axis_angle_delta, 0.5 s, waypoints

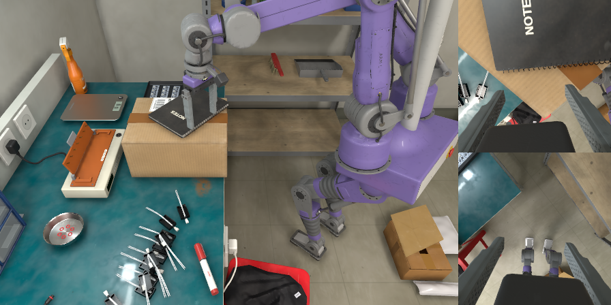R 508 88 321, 0 0 -100, 0 -100 0, 80. L 250 543 209, 0 0 -100, 8 -100 0, 80. Camera -301 997 764, 50 -51 -70, -71 -70 1

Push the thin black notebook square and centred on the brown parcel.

right position: 0.0 0.0 0.0
left position: 0.2 -0.1 -4.1
